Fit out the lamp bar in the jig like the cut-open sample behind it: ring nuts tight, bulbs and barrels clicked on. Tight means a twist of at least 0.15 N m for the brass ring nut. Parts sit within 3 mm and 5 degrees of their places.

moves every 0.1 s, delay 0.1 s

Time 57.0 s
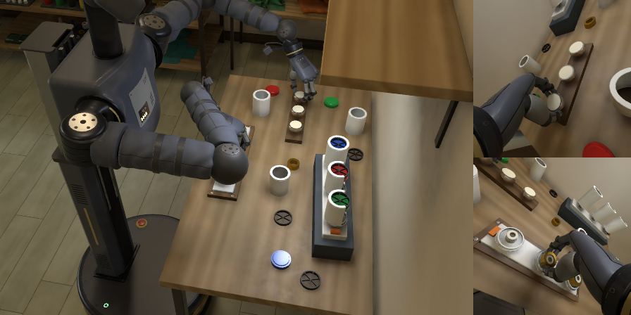C545 R499749514500600499599500485030t515525624i524569625m506569625r490542556l478542551e499694442 L558753584501600499438502578038t515480624i524427625m506427625r490460558l479461553e473690637

R502499501500490497500t501500500i500499500m500499500
R504499503500485496500t500499500i500502500m500502500 Lr499499499l500499499
R505498504500484495500t500498500i500504500m500503500
R508499509501483496500t500498500i500505500m500505500
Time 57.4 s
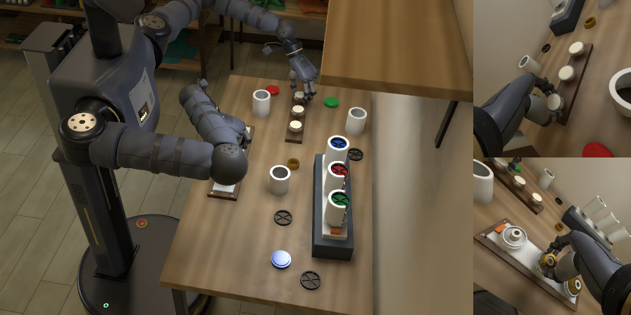C545 R500749515504600500600496500034t515521625i524569625m506570625r490542556l478542551e498692440 L557753584502600499438502578038t515480624i524427625m506427625r490459557l479460552e473690637

R514500516501482497500t500498500i500504500m500504500r500499502l500499501e500489494 Lr500498499l500499499
R520500517500481499500i500503500r500498506l501497503
R524499511500480500500t499503499r500500505l501498505
R523499498501480500500t498505499m500501500r500499503
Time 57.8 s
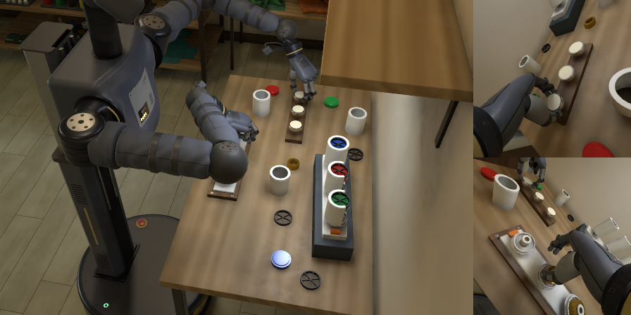C545 R506749522507600501596493527045t517514625i524575625m506575625r490541559l478539553e498688437 L557753584502600499438502578038t515480624i524427625m506427625r490457556l478458551e473690637

R516500485501480499500t496505499r500500502l500500502
R504500478500480499500r500500502l500500502
R490501478500480500500t493497500r500500502e487492464
R478501487501480501500t496494501r500500502e488493473
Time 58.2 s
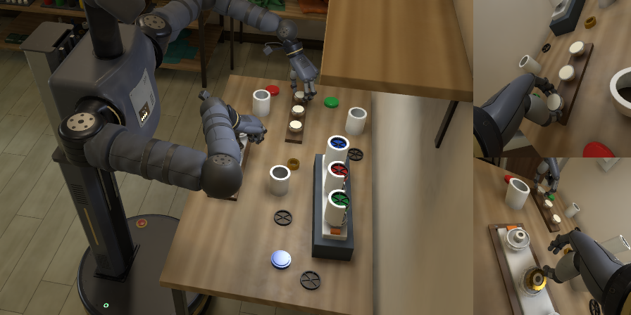C545 R511749516507600503585492553035t515525623i524575625m506575625r490541563l478539556e495685424 L558753584501600499437502578038t515480624i524427625m506427625r490457556l478458551e473690637

R471501499501480501500t499492501r500500502l501500502e493495484
R473501511500482500500t502492501r500500502e500498500
R480500521500486500500t504495501e506498515
R492500526500491500500t506500501r500499501l500500501e509499521
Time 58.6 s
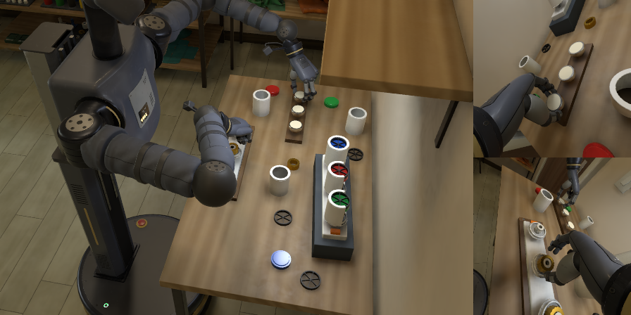C545 R501749517505600505567492574047t509514624i524575625m506575625r490541565l479539559e492683417 L558753584502600499438502578038t515480624i524427625m506427625r490457556l478458551e473690637

R507500526t506504500e509500523
R519500518t504507500e506498515
R527500506t501509499e502495504
R526500492t498507499 Le500499500
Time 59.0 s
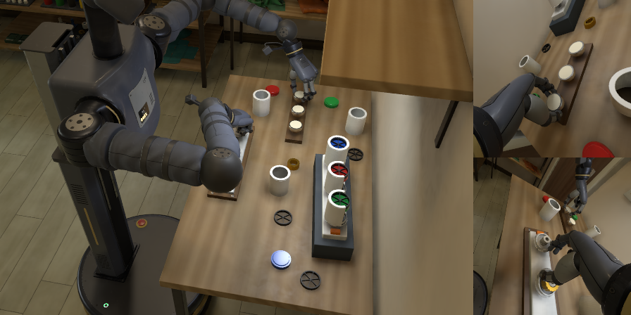C545 R503749526505600506563493578046t520515625i524575625m506575625r490540566l479539559e495682425 L557753584502600499438502578038t515480624i524427625m506427625r490457556l478458551e473690637

R519500480t495504500
R507501474t493499500
R494501474t494495501
R482502482t496491501
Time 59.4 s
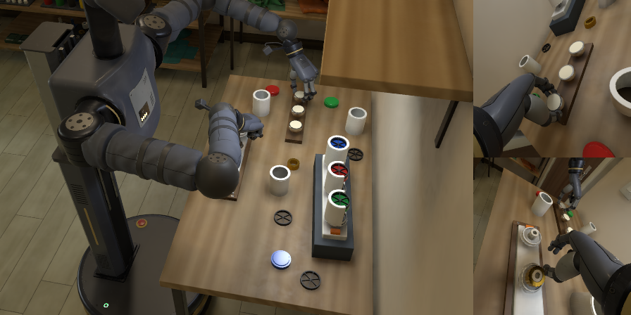C545 R509749518505600506563492577033t515527623i524575625m506575625r490540566l479539559e493680420 L558754584501600499438502578038t515480624i524427625m506427625r490457556l478458551e473690637

R475501494t500490502
R479501502t503491501e501504501
R488500504t506495501e502499504
Rt506499500e501500501
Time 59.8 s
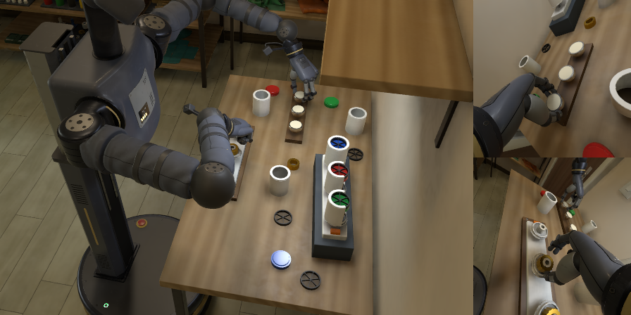C545 R501749515505600506563492577046t510514624i524575625m506575625r490540566l479539559e491682415 L558753584501600499438502578038t515480624i524427625m506427625r490457556l478458551e473690637

Rt506502500
Rt504504500
R499500506t502505500 Lt500485497m501507498
R495501516t501506500 L500500500
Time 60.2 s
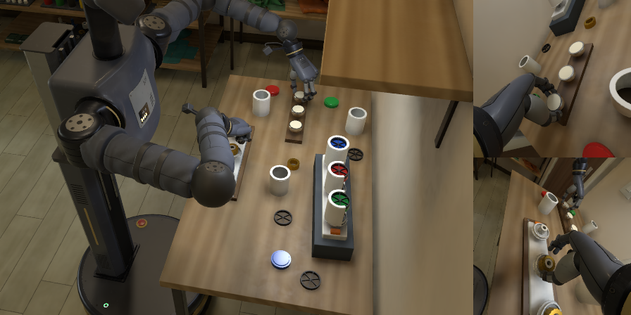C545 R501749516505600506563492577047t517513625i524575625m506575625r490540566l479539559e492682416 L558753584501600499438502578038t515480624i524427625m506427625r490457556l478458551e473690637

R498500522t500507500
R507500524t500508500e510501523
R517501517t498510499e506496515
R525501505t495510499
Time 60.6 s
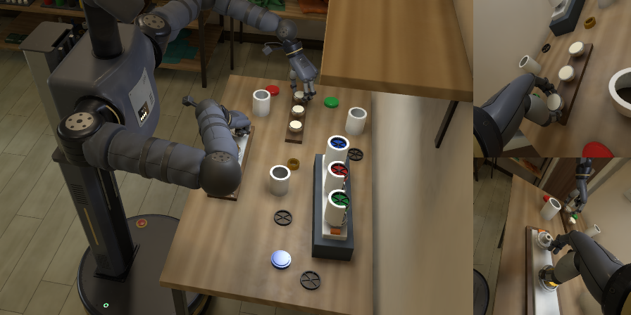C545 R501749525505600506563493577044t521516625i524575625m506575625r490540566l479539559e495683424 L557753584502600499437502578038t515480624i524427625m507427625r490457556l478458551e473690637

R525501491t493504499
R518499480t495500500
R505501475t496496500
R492501476t498494500
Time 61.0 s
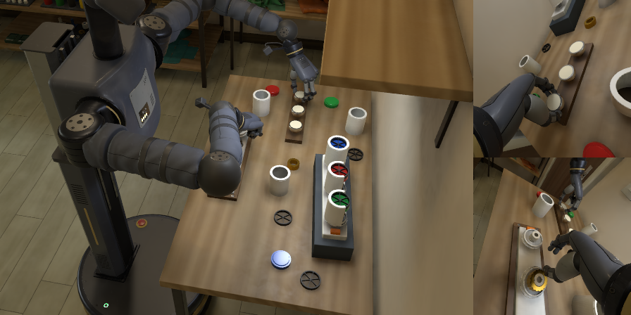C545 R510749521505600506563492577035t514526624i524575625m506575625r490540566l479539559e494681422 L558753584501600499438502578038t515480624i524427625m507427625r490457556l478458551e473690637

R482501484t500491501
R475501495t502491501
R478500502t503493501e501504502
Rt506496501e502499504
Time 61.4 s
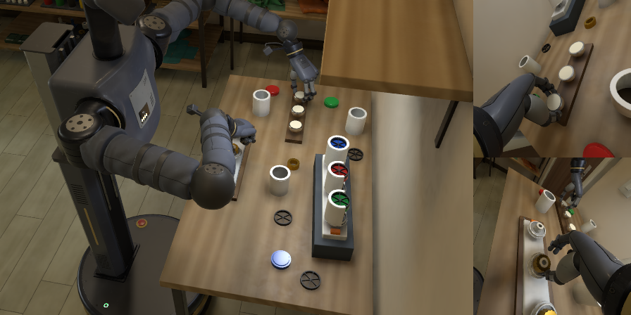C545 R503750515505600506563492577043t510518624i524575625m506575625r490540566l479539559e491682415 L558753584501600499438502578038t515480624i524427625m507427625r490457556l478458551e473690637

Rt506498501
R500501501t505501500 Lt502485497
Rt503503500
R497500507t502504500
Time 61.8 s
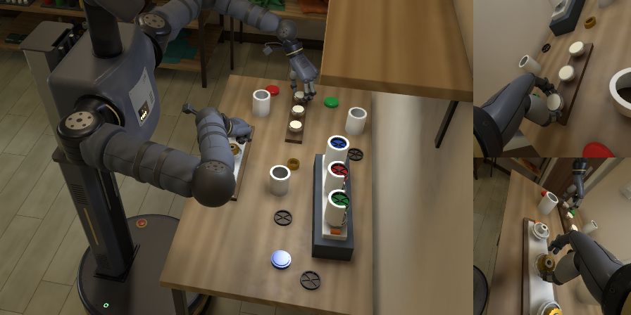C545 R501750516505600506563492577047t516513625i524575625m506575625r490540566l479539559e492682416 L557753584501600499438502578038t515480624i524427625m507427625r490457556l478458551e473689637

R492499519t500505500
R497499525
R510500523t500508499
R522500513t498508499
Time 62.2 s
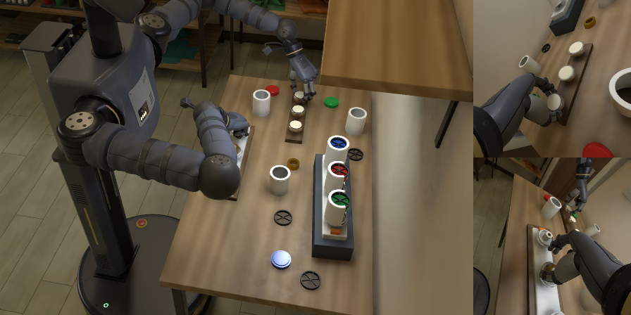C545 R499750523505600506563493577047t519514625i524575625m506575625r490540566l479539559e494684422 L557753584502600499438502578038t515480624i524427625m507427625r490457556l478458551e473689637

R527500501t495507499
R524500489t494502499e496492490
R515500480t496500500e493492482 Le500503500
R503500476t495496500e491496478
